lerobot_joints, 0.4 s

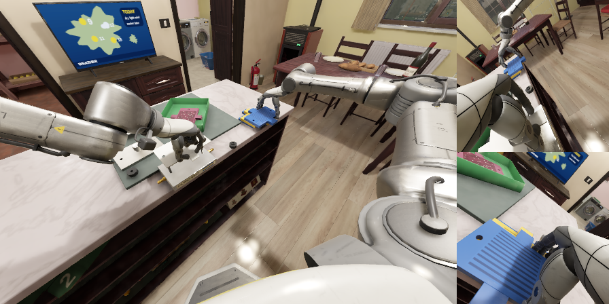R joints 67 78 -70 90 91 -44 5, 728 -442 42, 1 0 -100, 92 40 1, 99, tips 9 -6 134, 25 108 135, 6 111 135, -11 111 131. L joints 117 55 -114 136 54 -23 66, 477 -24 116, -1 -5 -100, -43 90 -4, 10, tips 17 -33 123, 18 -69 124, 7 -49 67, -11 -47 60. Torso joints 626. Base. Head -19 46. Camera 132 -28 465, 66 -22 -72, -32 -95 0
{"right_j1.pos": 67.2, "right_j2.pos": 77.5, "right_j3.pos": -70.3, "right_j4.pos": 90.2, "right_j5.pos": 91.3, "right_j6.pos": -44.2, "right_j7.pos": 4.6, "right_grip.pos": 96, "right_thumb_x.pos": 9.3, "right_thumb_y.pos": -6.5, "right_thumb_z.pos": 133.6, "right_index_x.pos": 25.0, "right_index_y.pos": 107.7, "right_index_z.pos": 135.5, "right_middle_x.pos": 6.2, "right_middle_y.pos": 110.6, "right_middle_z.pos": 134.6, "right_ring_x.pos": -11.2, "right_ring_y.pos": 110.7, "right_ring_z.pos": 131.4, "left_j1.pos": 116.8, "left_j2.pos": 54.7, "left_j3.pos": -113.8, "left_j4.pos": 136.4, "left_j5.pos": 53.9, "left_j6.pos": -23.4, "left_j7.pos": 66.4, "left_grip.pos": 10, "left_thumb_x.pos": 16.7, "left_thumb_y.pos": -32.7, "left_thumb_z.pos": 122.8, "left_index_x.pos": 17.9, "left_index_y.pos": -69.2, "left_index_z.pos": 123.6, "left_middle_x.pos": 7.3, "left_middle_y.pos": -48.6, "left_middle_z.pos": 67.3, "left_ring_x.pos": -10.7, "left_ring_y.pos": -47.1, "left_ring_z.pos": 59.7, "t1.pos": 625.5, "forward.pos": 0.0, "left.pos": 0.0, "turn_left.pos": 0.0, "pan.pos": -18.6, "tilt.pos": 45.7}

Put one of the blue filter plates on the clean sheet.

{"right_j1.pos": 67.1, "right_j2.pos": 77.5, "right_j3.pos": -70.2, "right_j4.pos": 89.9, "right_j5.pos": 91.8, "right_j6.pos": -44.2, "right_j7.pos": 3.9, "right_grip.pos": 78, "right_thumb_x.pos": 9.4, "right_thumb_y.pos": -4.9, "right_thumb_z.pos": 133.3, "right_index_x.pos": 25.1, "right_index_y.pos": 107.1, "right_index_z.pos": 135.3, "right_middle_x.pos": 6.2, "right_middle_y.pos": 103.2, "right_middle_z.pos": 135.6, "right_ring_x.pos": -11.2, "right_ring_y.pos": 102.4, "right_ring_z.pos": 131.3, "left_j1.pos": 114.7, "left_j2.pos": 54.5, "left_j3.pos": -113.0, "left_j4.pos": 136.4, "left_j5.pos": 51.8, "left_j6.pos": -24.5, "left_j7.pos": 67.4, "left_grip.pos": 0, "left_thumb_x.pos": 16.7, "left_thumb_y.pos": -41.7, "left_thumb_z.pos": 119.8, "left_index_x.pos": 18.9, "left_index_y.pos": -60.3, "left_index_z.pos": 119.7, "left_middle_x.pos": 7.3, "left_middle_y.pos": -48.6, "left_middle_z.pos": 67.2, "left_ring_x.pos": -10.7, "left_ring_y.pos": -47.1, "left_ring_z.pos": 59.6, "t1.pos": 625.5, "forward.pos": 0.0, "left.pos": -0.2, "turn_left.pos": 0.0, "pan.pos": -18.6, "tilt.pos": 45.7}
